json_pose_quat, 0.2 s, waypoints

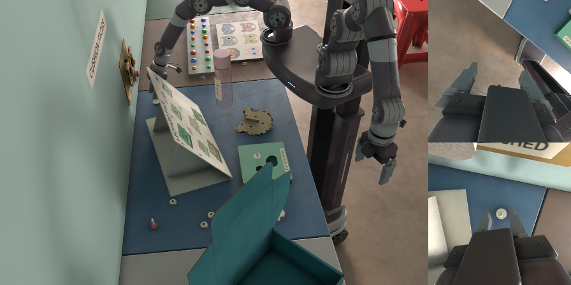R 551 -412 60, 36 0 -93, -1 -100 0, 40. L 174 528 264, 0 0 -100, 0 -100 0, 94. Base. Camera 904 1112 1229, -27 -66 -70, -90 44 -6
{"right": {"position": [0.551, -0.412, 0.060], "rotation": [0.001, -0.983, 0.003, -0.185], "gripper": 0.040}, "left": {"position": [0.174, 0.528, 0.264], "rotation": [0.001, 1.000, 0.000, -0.001], "gripper": 0.094}, "base": [0.000, 0.000, 0.000]}

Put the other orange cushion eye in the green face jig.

{"right": {"position": [0.552, -0.412, 0.056], "rotation": [0.001, -0.982, 0.003, -0.187]}, "left": {"rotation": [0.001, 1.000, 0.000, 0.000]}}
